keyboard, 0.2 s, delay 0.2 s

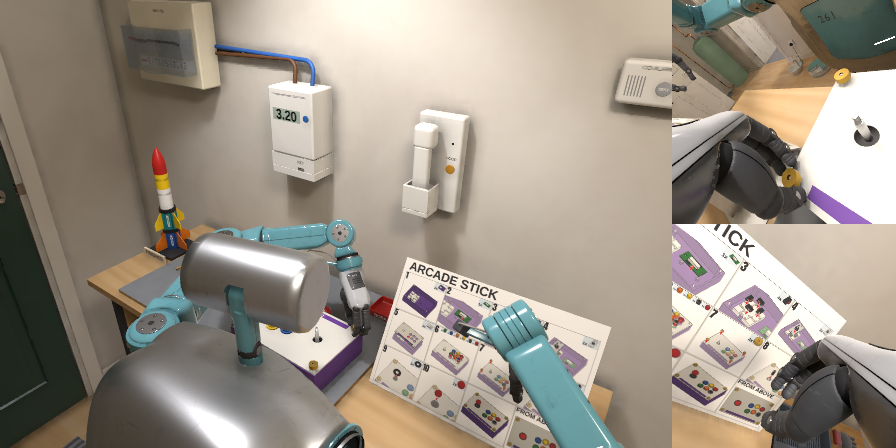R 318 639 604, 0 100 0, 80 0 61, 25, tips 15 27 124, 24 67 126, 6 67 125. L 36 747 907, -1 100 1, -41 -1 91, 23, tips 15 -28 124, 24 -66 125, 6 -66 125. Base. Camera 842, 0 46 89, 100 1 0

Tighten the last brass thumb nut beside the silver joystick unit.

R> x1 L> w1 q21 z2 index 0 -1 0
